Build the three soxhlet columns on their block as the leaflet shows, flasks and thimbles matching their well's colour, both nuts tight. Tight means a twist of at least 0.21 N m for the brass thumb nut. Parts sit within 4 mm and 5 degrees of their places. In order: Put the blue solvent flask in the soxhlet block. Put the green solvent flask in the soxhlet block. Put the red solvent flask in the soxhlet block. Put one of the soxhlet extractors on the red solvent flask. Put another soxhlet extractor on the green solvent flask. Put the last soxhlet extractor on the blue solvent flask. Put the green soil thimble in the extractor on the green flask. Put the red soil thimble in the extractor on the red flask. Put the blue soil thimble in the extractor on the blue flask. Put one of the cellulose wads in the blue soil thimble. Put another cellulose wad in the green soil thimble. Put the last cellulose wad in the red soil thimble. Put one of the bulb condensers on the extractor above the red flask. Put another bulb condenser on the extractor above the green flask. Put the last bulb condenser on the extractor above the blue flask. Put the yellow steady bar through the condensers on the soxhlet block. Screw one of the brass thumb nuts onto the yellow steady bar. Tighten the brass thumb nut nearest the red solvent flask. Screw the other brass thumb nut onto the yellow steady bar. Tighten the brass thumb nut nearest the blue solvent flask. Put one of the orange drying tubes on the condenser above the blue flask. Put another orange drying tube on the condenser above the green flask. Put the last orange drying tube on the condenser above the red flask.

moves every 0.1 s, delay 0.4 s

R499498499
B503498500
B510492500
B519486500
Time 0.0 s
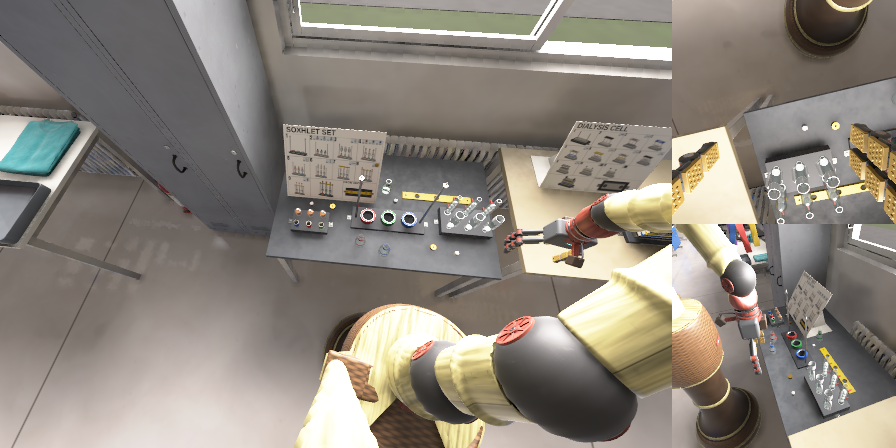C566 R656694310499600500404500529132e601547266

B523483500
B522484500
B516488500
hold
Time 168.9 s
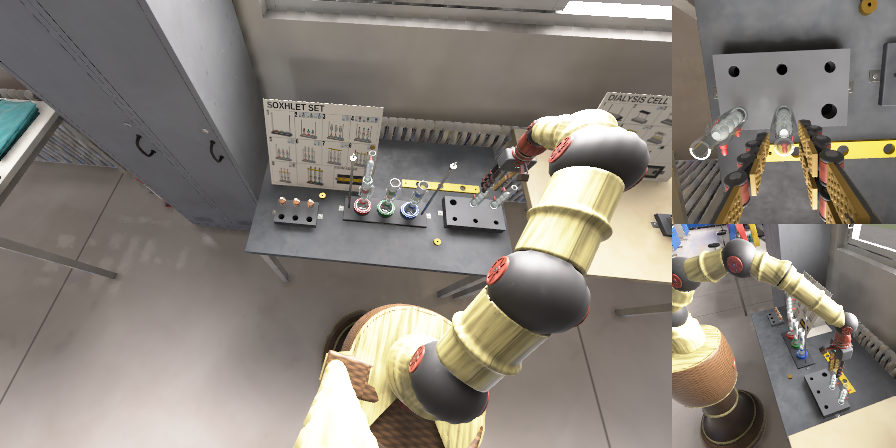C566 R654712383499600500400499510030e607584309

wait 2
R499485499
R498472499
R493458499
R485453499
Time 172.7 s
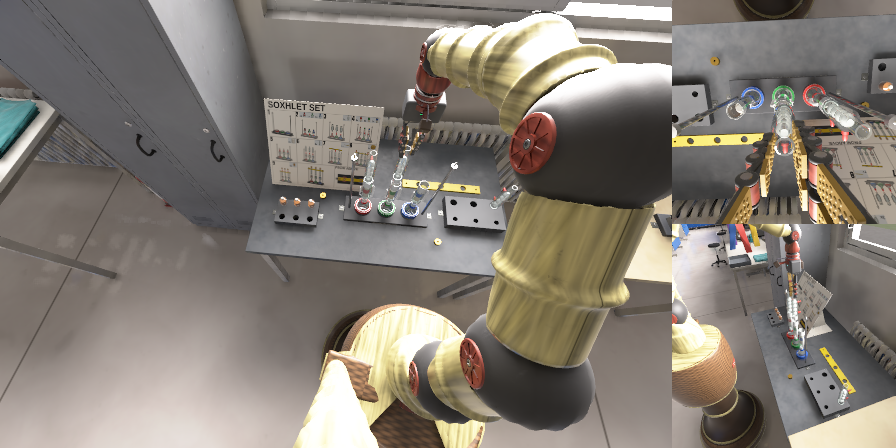C566 R560653378500600500400500510019e559541281

hold
hold
R501499499
R501501498
R501503498
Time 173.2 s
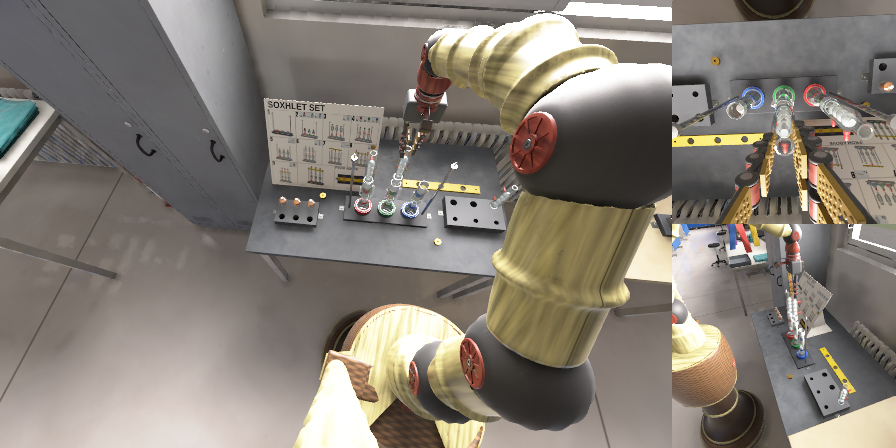C566 R561654377500600500400500510019e559541281

R501503498
R501503499
R501504499
R501504498
R501503498
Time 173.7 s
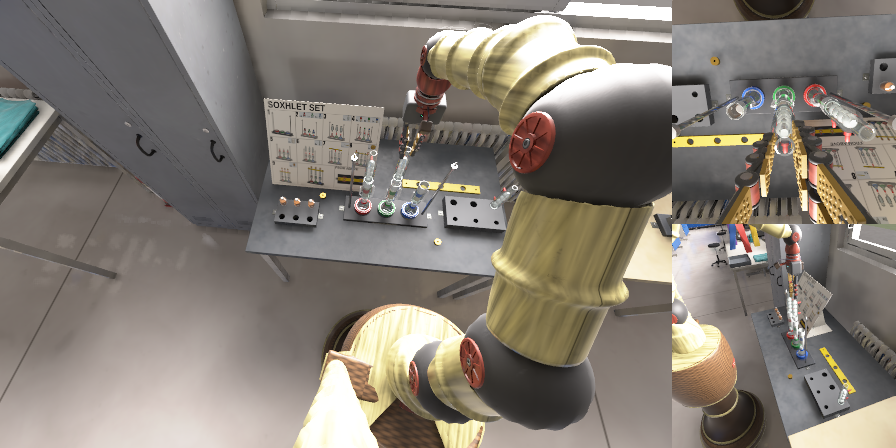C566 R561655377500600500400500510019e559542281

R501503498
R501503498
R500504499
R500504499
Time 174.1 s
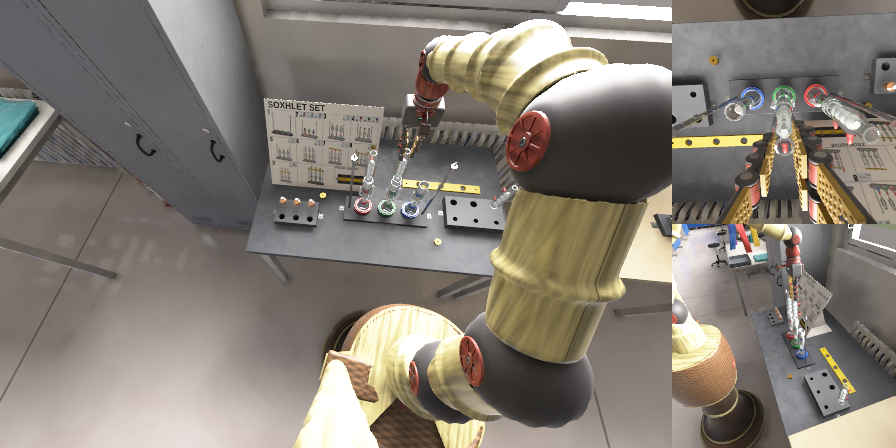C566 R561657377500600500400500510019e559542282

R501503499
R501503498
R501503498
R501503498
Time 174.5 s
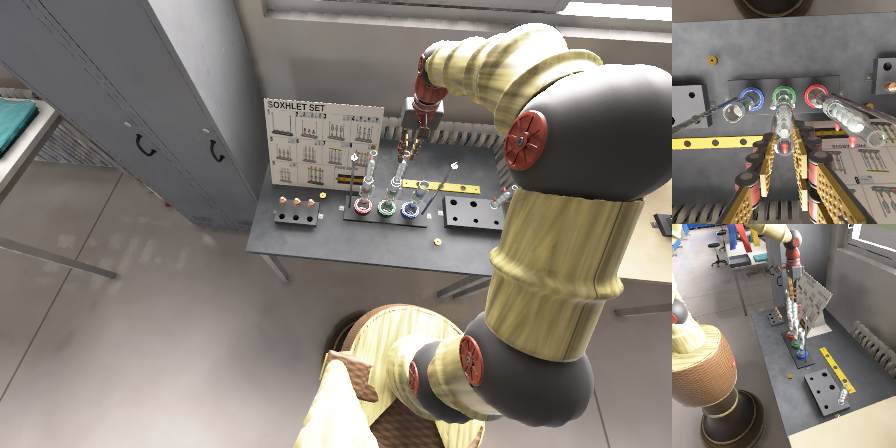C566 R561660377500600500400500510019e559543283

R501502499
R501498499
hold
hold
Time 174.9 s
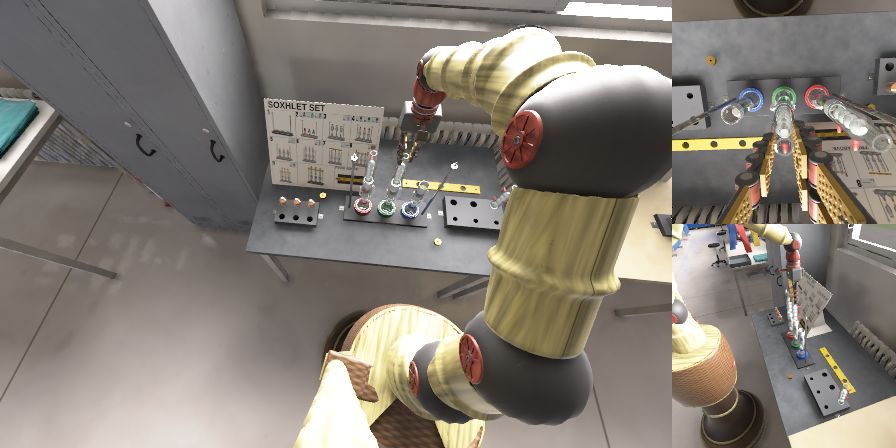C566 R561662377500600500400500510019e559544284

hold
hold
hold
R500498498500500500515
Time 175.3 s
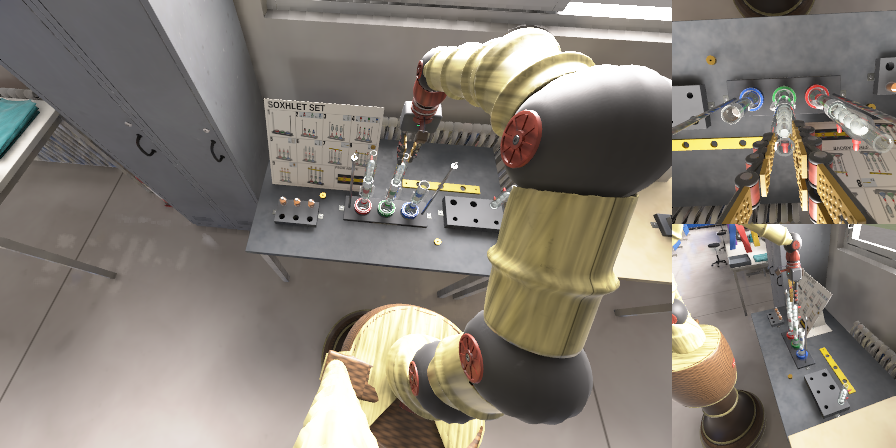C566 R561662378500600500400500510019e559544284

R500498499500500500511
hold
hold
R501499498
hold
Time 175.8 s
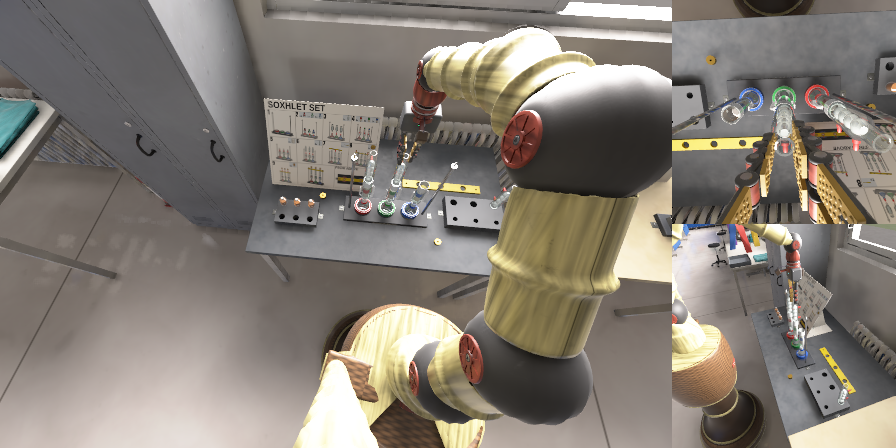C566 R561662377500600500400500510019e559544284

hold
hold
hold
hold
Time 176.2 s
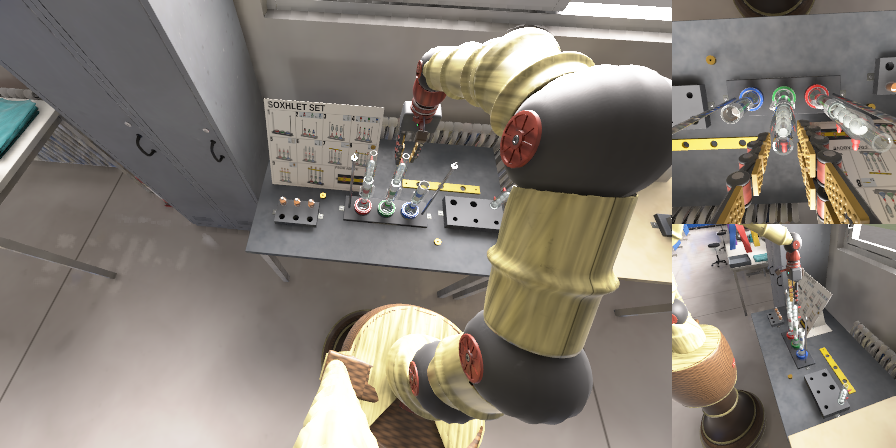C566 R561662378500600500400500510030e559544284

R501497498
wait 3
R501486499
R504473500
R515470504
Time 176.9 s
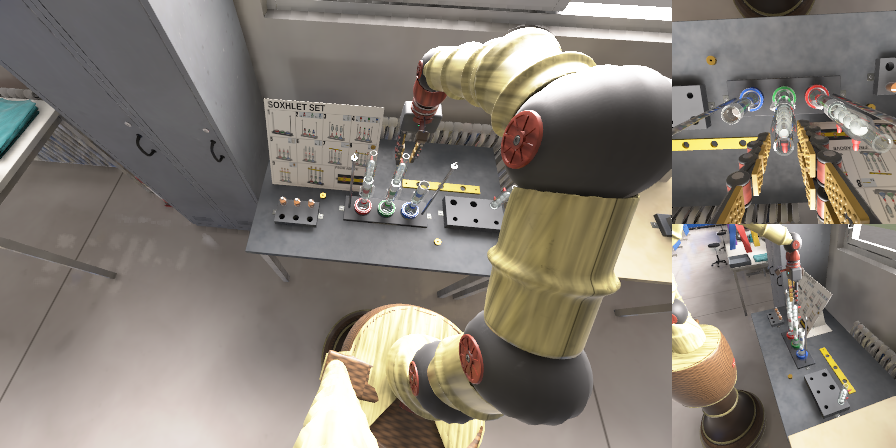C566 R561662377500600500400500510030e559544284

R527478507500500500520
R540490513
R549500514
R553510512
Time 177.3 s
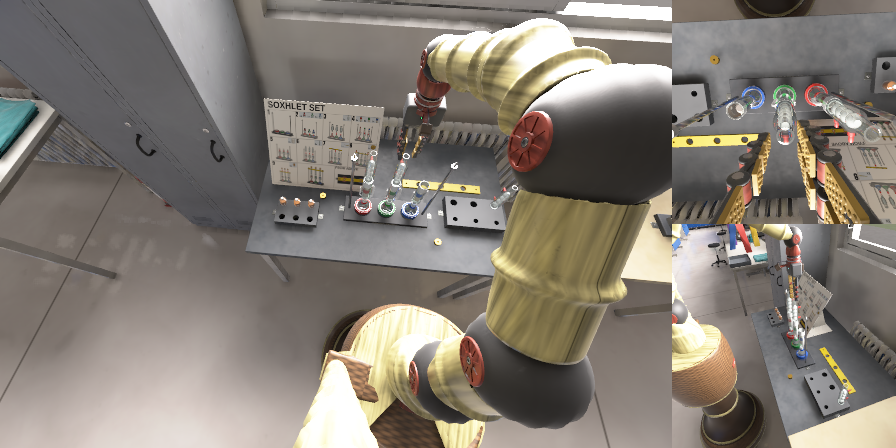C566 R562655378500600500400500510030e559542282

R552514508
R551517504
R551518501
R551520499
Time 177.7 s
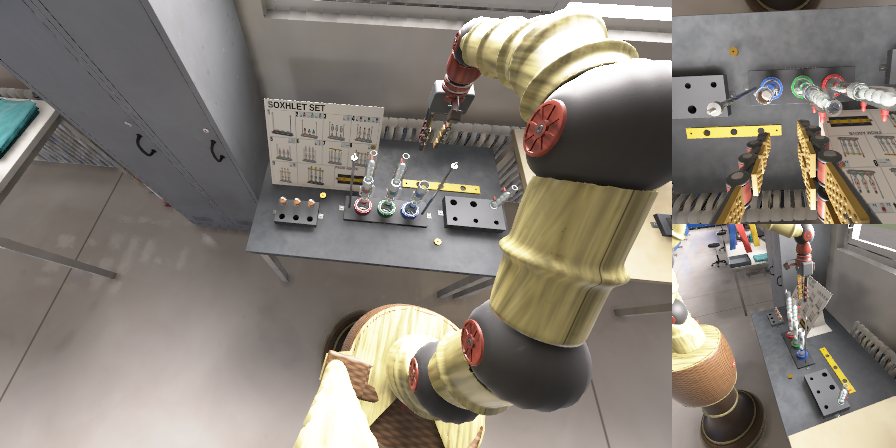C566 R580652384500600500400500510033e565544286

R551520499
R551520497
R551520495
R551520493
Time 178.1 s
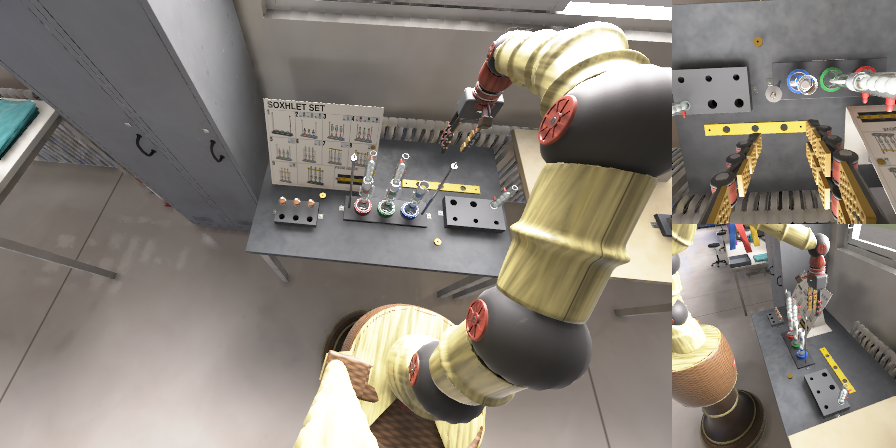C566 R602660386499600500400499510050e574549292

R551520493
R551520493
R550520493
R550520493
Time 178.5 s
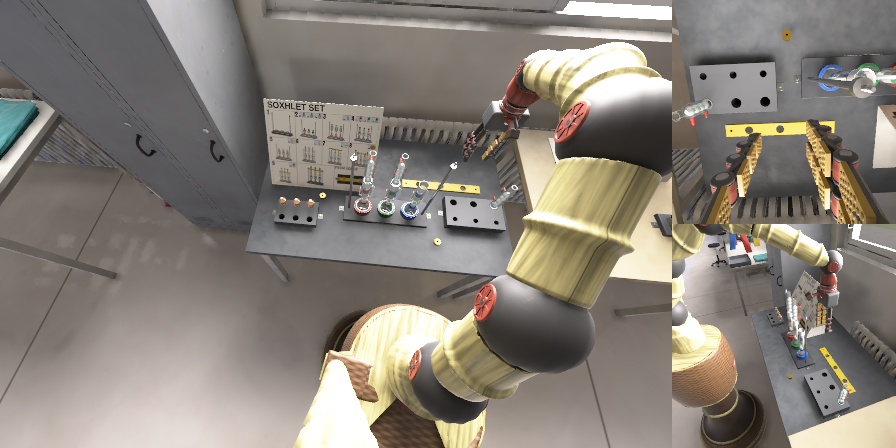C566 R623670385499600500400499510050e584555296

R550520494
R550520494
R549520495
R545521497
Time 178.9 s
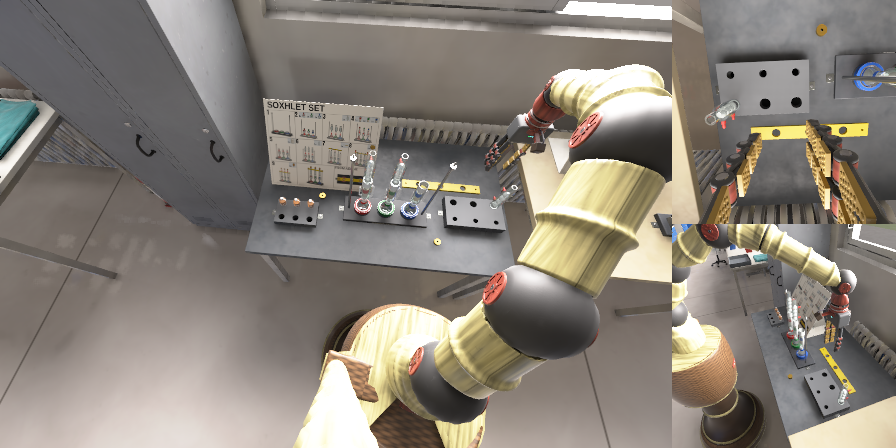C566 R645679383499600500400499510050e596563299

R538522499
R524523499
R511520499
R501511499
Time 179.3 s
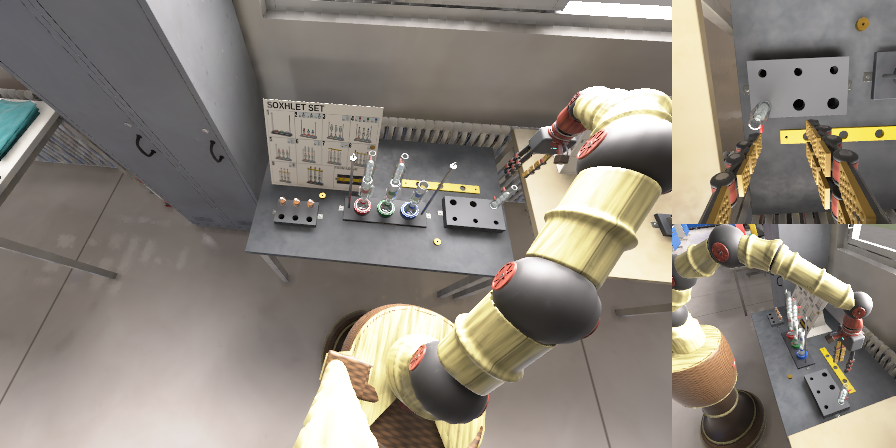C566 R666689381499600500400499510050e609574302

R498503499
hold
R498498499500500500500
hold
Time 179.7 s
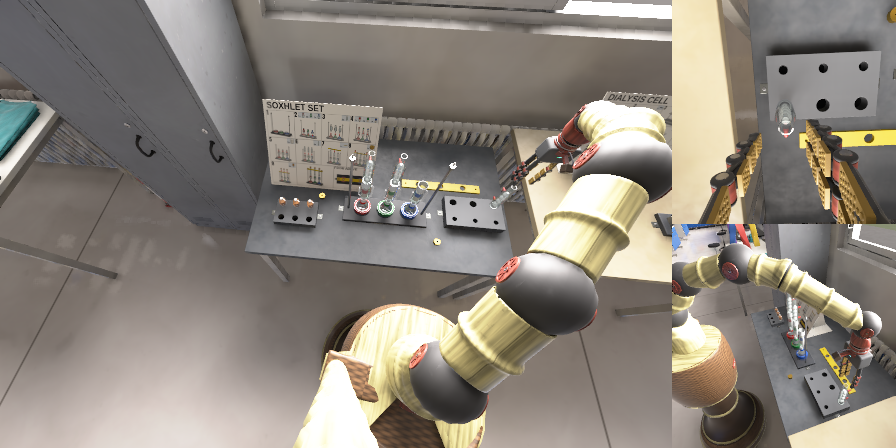C566 R676699380499600500400499510050e616584305

R499500500500500500486
R499507500
R498516499
R498522499
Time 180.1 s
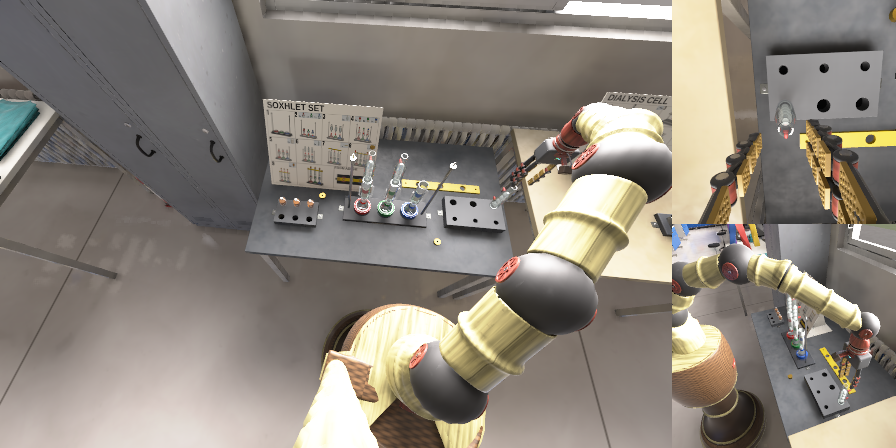C566 R676699381500600500400500510050e616585305

R499523499
R499519499
R498513499
R498506499
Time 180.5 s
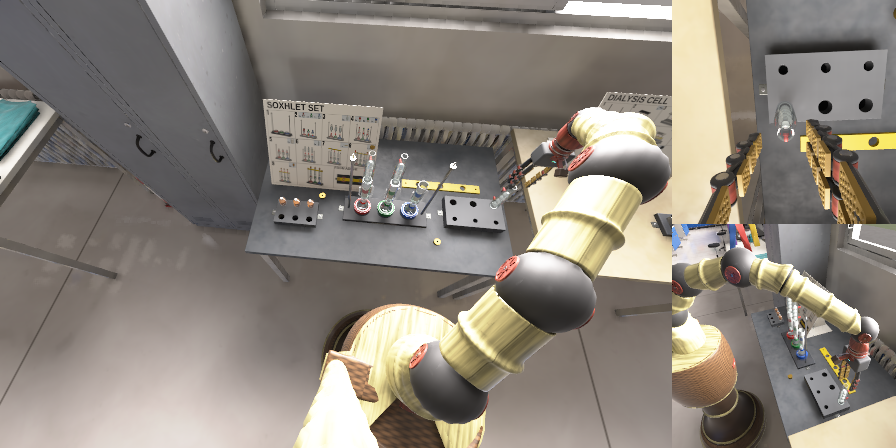C566 R676704381499600500400499510049e617587306

hold
hold
R499497499500500500478
hold
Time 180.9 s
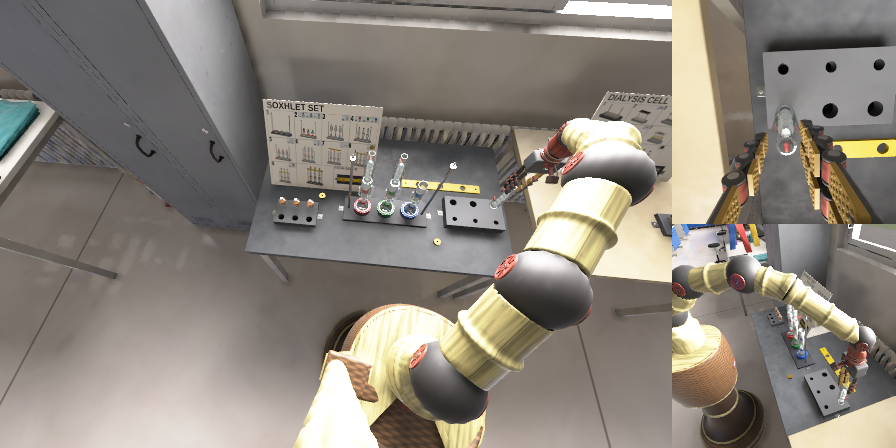C566 R676712381499600500400499510036e618592307

hold
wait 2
R498498499
hold
hold
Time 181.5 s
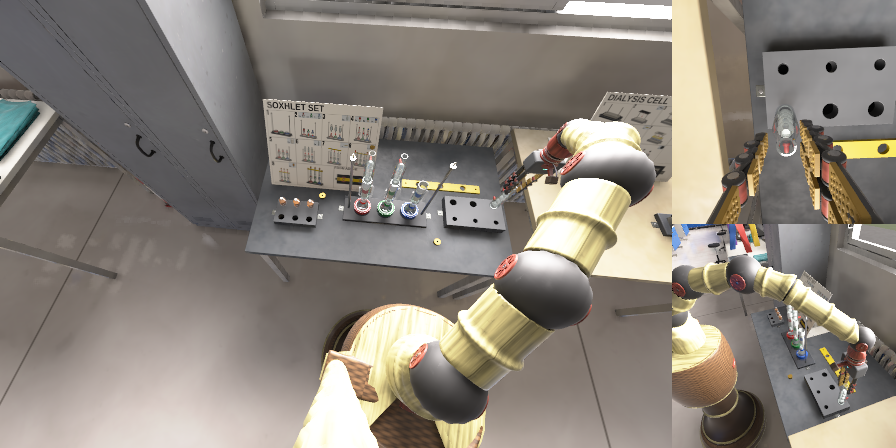C566 R676712381499600500400499510036e618592308

hold
hold
hold
hold
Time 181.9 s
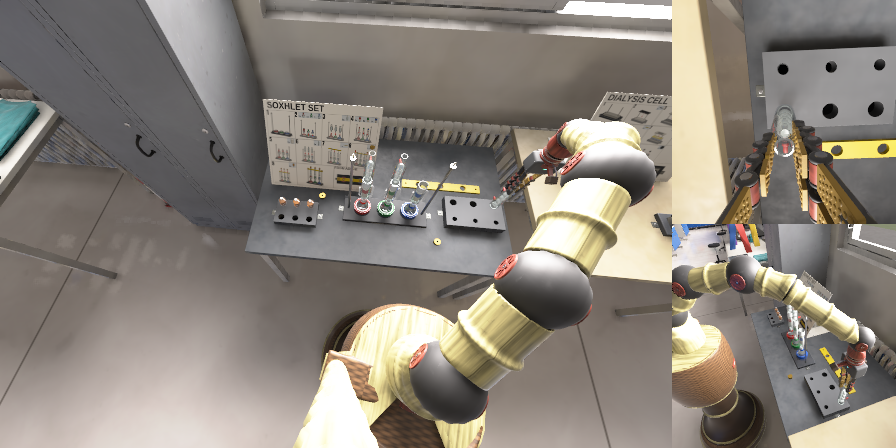C566 R676713381499600500400500510019e618592308

R497498500
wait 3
R498485499
R497472499
R492458499
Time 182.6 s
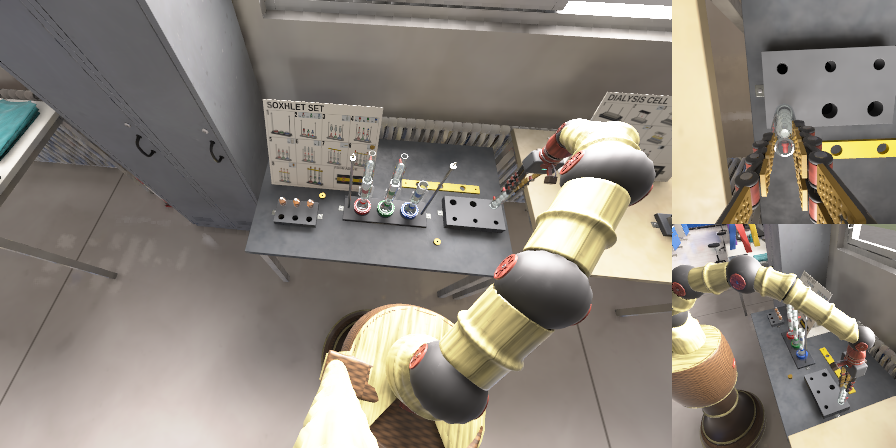C566 R675713381500600500400500510019e618592308

R484455499
R472458501
R461466504
R455471507
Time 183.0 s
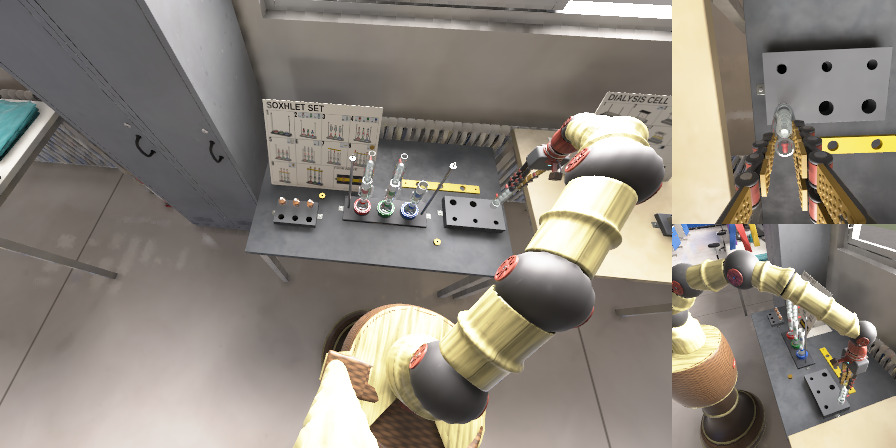C566 R675705381500600500400500510019e617589306

R454472510
R454472511
R455472512
R455471512
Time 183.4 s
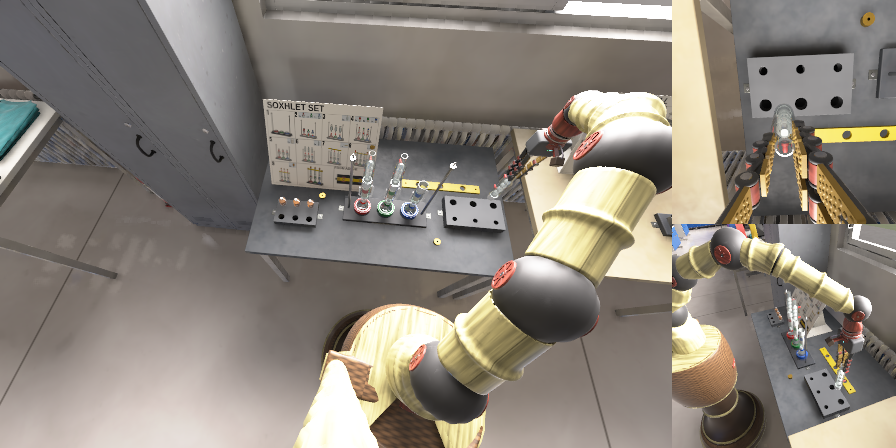C566 R662690382500600500400500510019e609576303

R455471512
R455472510
R455472508
R455471506
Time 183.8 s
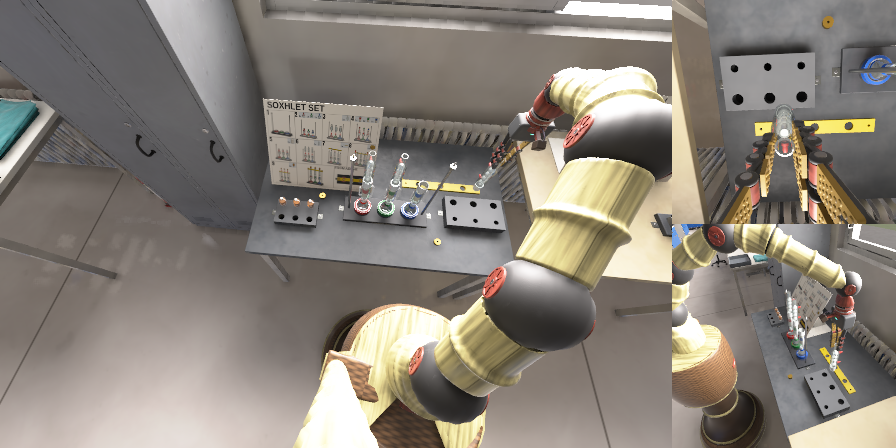C566 R643678387500600500400500510019e598567302

R454472502
R455472497
R456472491
R458472485
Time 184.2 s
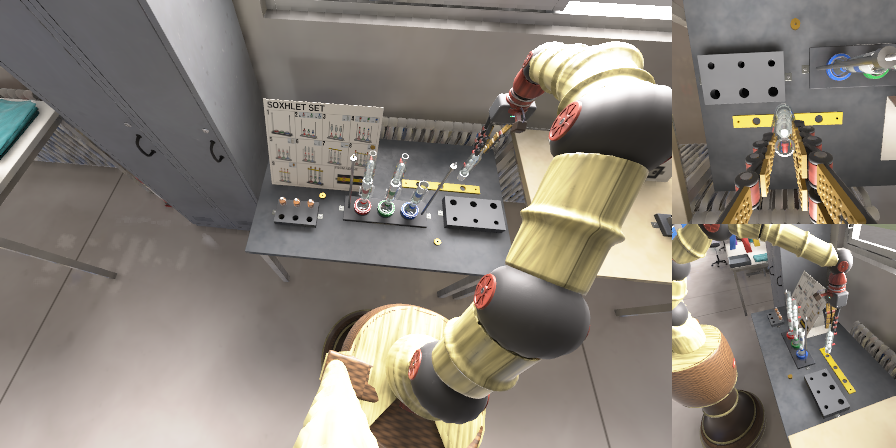C566 R624667392500600500400500510019e587560300

R459473479
R463475474
R467480471
R475494474
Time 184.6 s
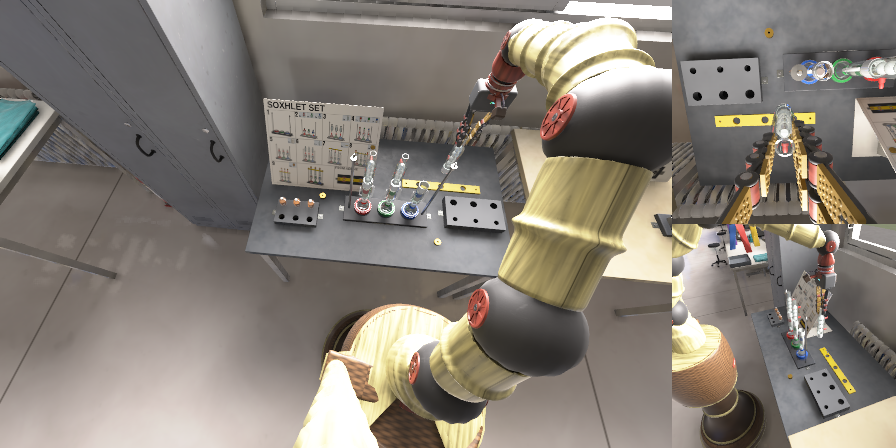C566 R605655390500600500400500510019e577552295

R482507479
R491516488
R497515495
R500510497
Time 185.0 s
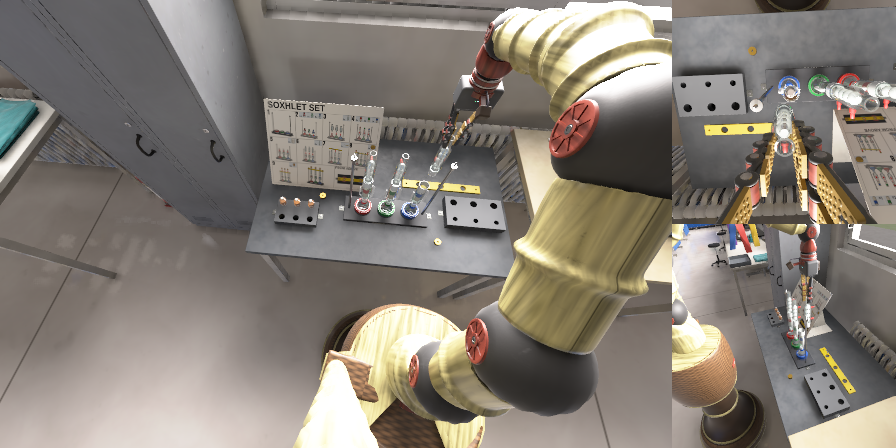C566 R589646380500600501400500510019e569542283

hold
hold
hold
hold
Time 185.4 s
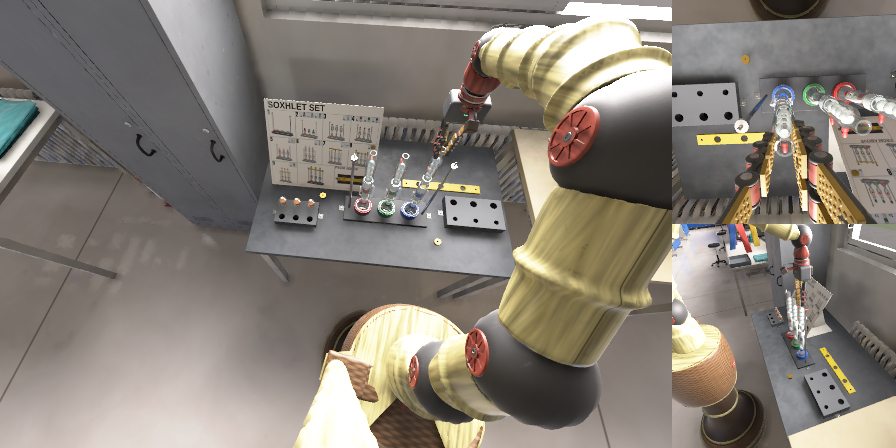C566 R585653376500600499400500510019e567542280

hold
R502499499
R503499499
hold
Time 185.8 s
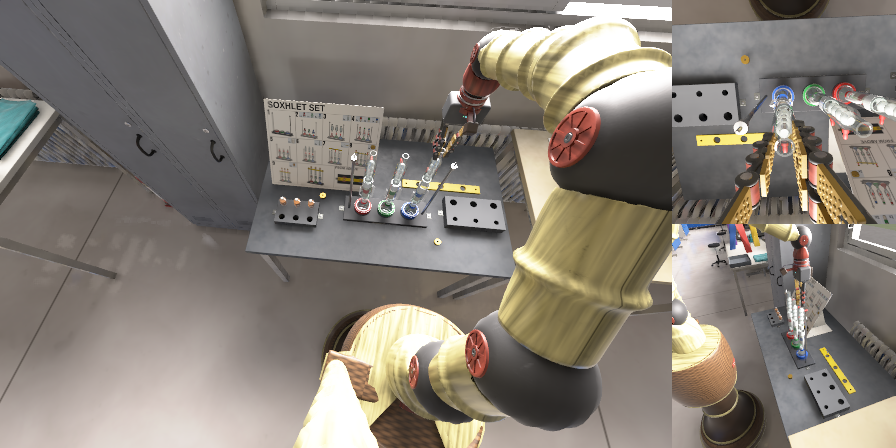C566 R585653375500600500400500510019e567542280

hold
hold
hold
R501499498
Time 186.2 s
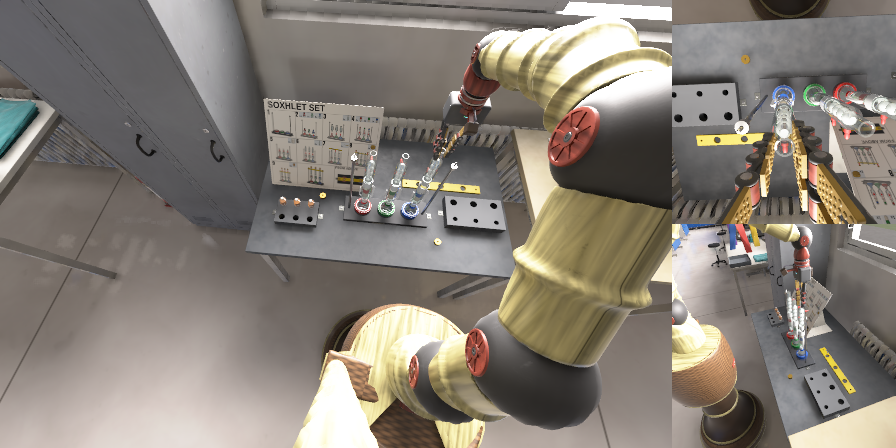C566 R586654375500600499400500510019e567542280

R501500498
R501502498
R501503499
R501504499
R501504499
R501504498
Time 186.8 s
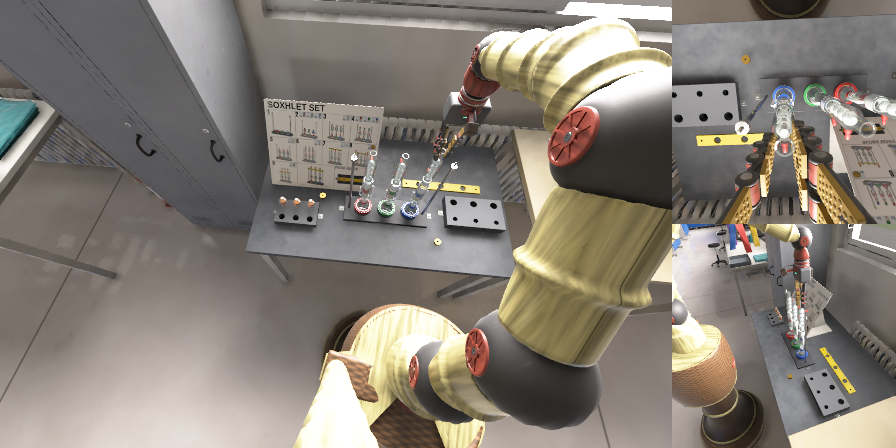C566 R586654375500600500400500510019e568542281

R500503498
R500503498
R501504498
R501504499
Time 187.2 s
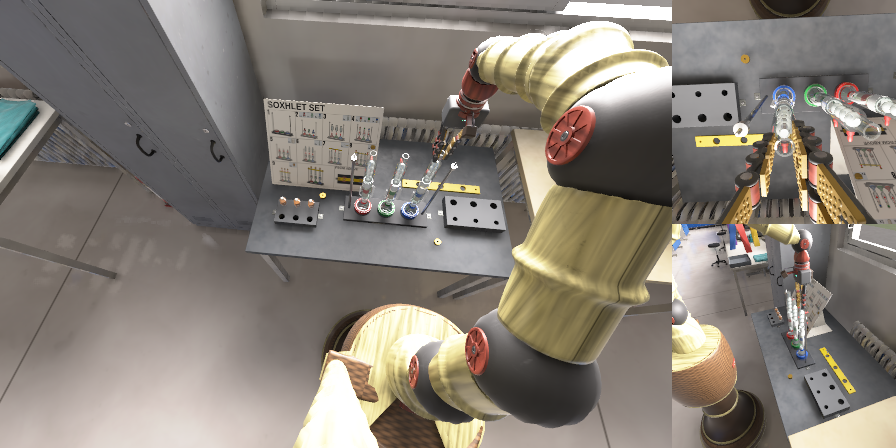C566 R586657375500600500400500510019e568543282

R501504499
R501504499
R500504498
R500503498
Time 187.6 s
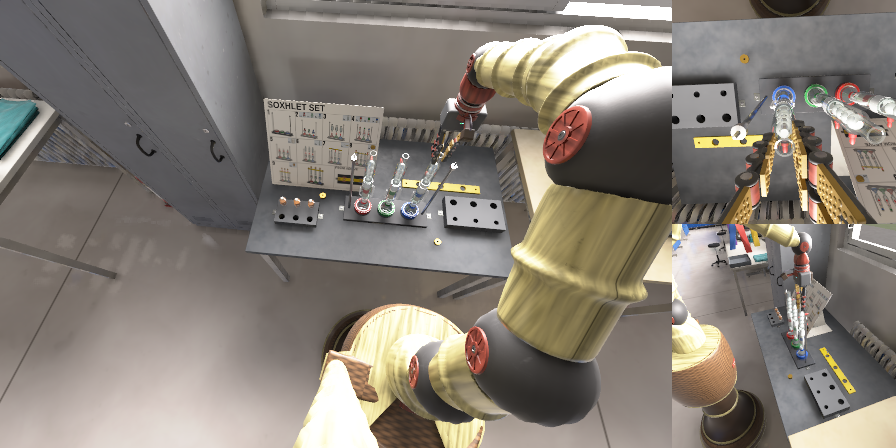C566 R586659375500600500400500510019e568543282

R501503498
R501503498
R501498498
hold
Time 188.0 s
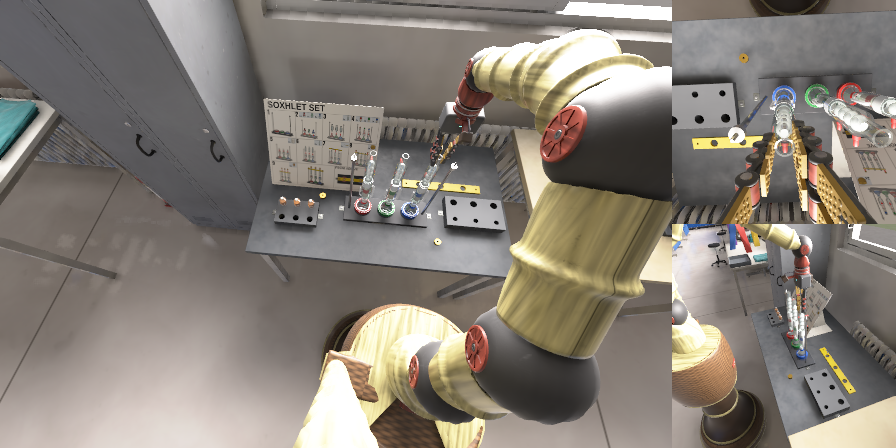C566 R586661375500600500400500510019e568544283

hold
R500498499
hold
hold
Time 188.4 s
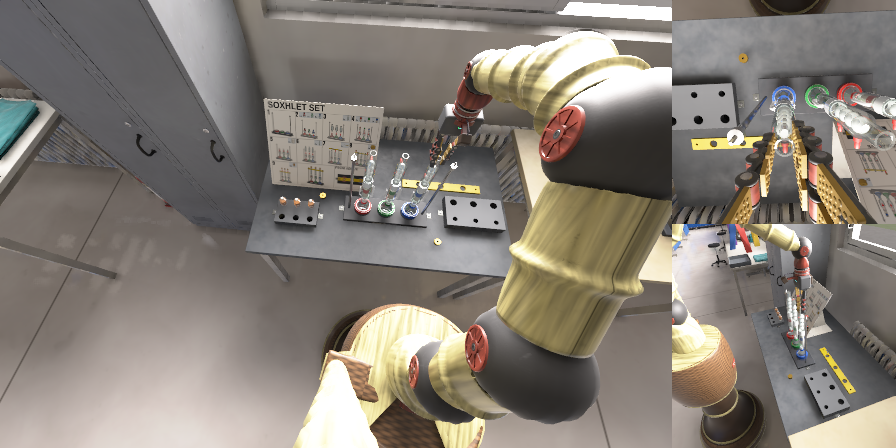C566 R586662375500600500400500510019e568544284

R501498498500500500515
R501498499500500500511
hold
hold
